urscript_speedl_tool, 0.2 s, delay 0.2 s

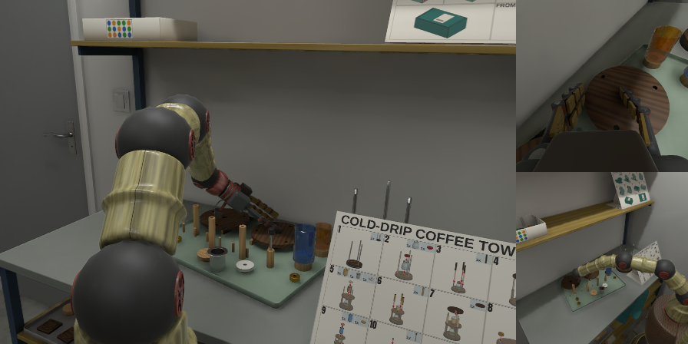R 61 529 1226, 77 61 16, 16 6 -99, 75. Base. Camera 1397, 1 28 96, 100 -2 0

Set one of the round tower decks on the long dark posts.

speedl(in_tool([0.107, 0.004, -0.086, 0.00, 0.00, 0.00]), a=5)
rq_move(127)
set_base([0.000, 0.000, 0.00])
